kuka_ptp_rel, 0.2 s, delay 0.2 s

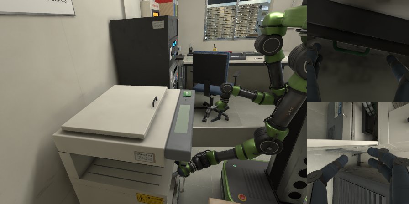R joints 2 -28 135 19 -103 -22, 370 -125 691, 63 49 -60, 65 10 76, 36, tips 0 -27 146, 12 26 147, -12 26 147. L joints -8 4 55 -106 -49 35, 635 237 549, 99 -2 -11, 1 99 -12, 121, tips 0 64 146, 12 -74 147, -12 -75 146. Torso joints 422. Camera 472 923 1323, 25 -86 -44, -97 -25 -7

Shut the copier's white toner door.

R: PTP_REL {A1 1.07, A2 -0.24, A3 -3.88, A4 2.19, A5 2.06, A6 0.43}
R: GRIP(19.1)
R: SET_thumb({thumb_x 0.0, thumb_y 3.6, thumb_z 0.0})
R: SET_index({index_x 0.0, index_y -3.3, index_z 0.0})
R: SET_middle({middle_x 0.0, middle_y -3.3, middle_z 0.0})
L: PTP_REL {A1 -1.66, A2 -6.85, A3 9.29, A4 3.95, A5 -1.92, A6 -4.49}
L: GRIP(121.0)
L: SET_index({index_x 0.0, index_y 3.0, index_z 0.0})
L: SET_middle({middle_x 0.0, middle_y 5.1, middle_z -0.1})
